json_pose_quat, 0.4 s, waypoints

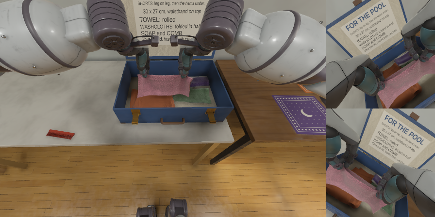R 618 -88 294, -1 4 -100, 100 7 -1, 0, tips 23 49 152, 31 70 154, 7 67 153. L 619 81 294, 0 -4 -100, -100 7 0, 0, tips 24 -51 152, 31 -72 154, 6 -69 153. Base. Head 0 54. Camera 193 0 624, 58 0 -81, 0 -100 0
{"right": {"position": [0.618, -0.088, 0.294], "rotation": [0.017, -0.682, -0.731, -0.010], "gripper": 0.000, "thumb": [0.023, 0.049, 0.152], "index": [0.031, 0.070, 0.154], "middle": [0.007, 0.067, 0.153]}, "left": {"position": [0.619, 0.081, 0.294], "rotation": [0.015, 0.682, -0.731, 0.014], "gripper": 0.000, "thumb": [0.024, -0.051, 0.152], "index": [0.031, -0.072, 0.154], "middle": [0.006, -0.069, 0.153]}, "base": [0.000, 0.000, 0.000], "head": [0.000, 0.948]}

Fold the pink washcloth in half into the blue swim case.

{"right": {"position": [0.618, -0.089, 0.294], "thumb": [0.024, 0.069, 0.145], "index": [0.030, 0.055, 0.149], "middle": [0.007, 0.063, 0.151]}, "left": {"thumb": [0.024, -0.069, 0.145], "index": [0.030, -0.056, 0.148], "middle": [0.006, -0.067, 0.152]}, "base": [0.000, -0.047, -0.001]}
